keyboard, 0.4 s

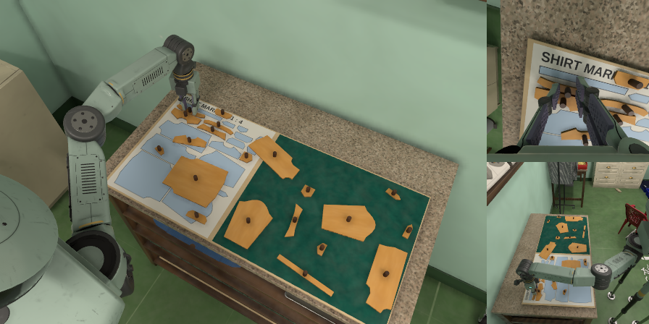R -202 1004 893, 0 100 0, 97 0 -25, 28. Base. Camera 1042, -1 84 55, 100 2 0

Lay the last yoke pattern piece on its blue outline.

> r15 s1
